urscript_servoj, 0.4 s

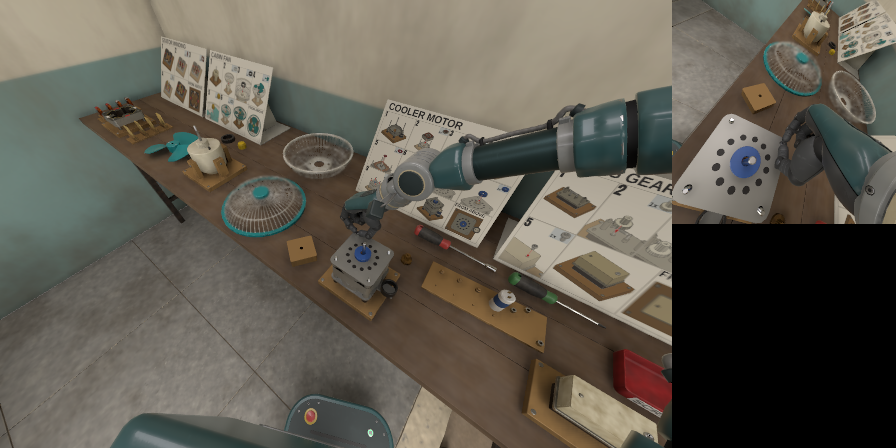R joints 122 24 -136 109 119 -22 2, 477 31 118, -13 -3 -99, 49 87 -9, 0, tips 17 37 107, 18 57 107, 7 43 65, -10 40 58, -21 40 52. Torso joints 643. Base. Camera 129 12 561, 63 13 -76, 20 -98 0
servoj([2.1354, 0.4170, -2.3671, 1.8979, 2.0758, -0.3891, 0.0304])
rq_move(255)
set_thumb([0.017, 0.037, 0.107])
set_index([0.018, 0.057, 0.107])
set_middle([0.007, 0.043, 0.065])
set_ring([-0.010, 0.040, 0.058])
set_little([-0.021, 0.040, 0.052])
set_torso([0.643])
set_base([0.000, 0.000, 0.0000])

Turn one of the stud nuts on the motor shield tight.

servoj([2.3164, 0.2072, -2.5732, 1.9740, 1.8188, -0.2074, 0.6712])
set_thumb([0.019, 0.051, 0.098])
set_index([0.020, 0.046, 0.101])
set_middle([0.007, 0.044, 0.063])
set_ring([-0.011, 0.041, 0.057])
set_little([-0.021, 0.041, 0.051])
set_torso([0.642])
set_base([0.000, 0.000, 0.0006])
